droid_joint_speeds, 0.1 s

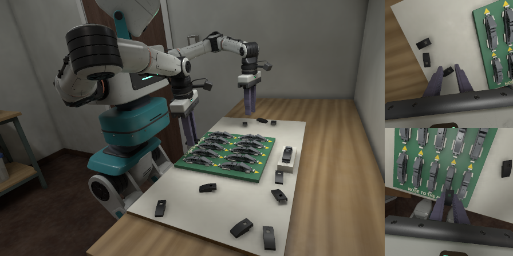R joints 111 28 -106 126 -79 69 89, 317 -52 90, 0 11 -99, 8 -99 -10, 21. L joints 110 55 -112 105 100 -82 34, 449 278 90, 0 -1 -100, -23 -97 1, 34. Torso joints 302. Base. Camera 667 -684 426, -44 82 -37, 89 43 -12

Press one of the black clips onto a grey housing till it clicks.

[-0.14, -0.80, 0.09, -0.60, -0.09, -0.12, 0.47, 1.00, -0.14, 0.18, 0.02, -0.36, -0.09, 0.06, -0.69, 0.74, 0.002, 0.000, 0.000, 0.00]
